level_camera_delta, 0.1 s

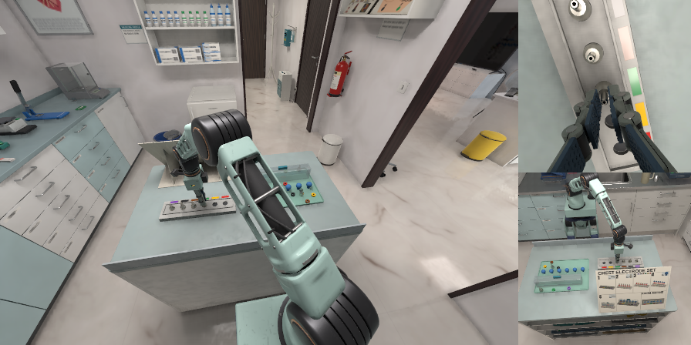R -265 650 509, 1 100 0, -13 0 99, 13. Base. Camera 1572, 0 68 73, 100 0 0

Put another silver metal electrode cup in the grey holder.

R500500500500500500507 B500500500
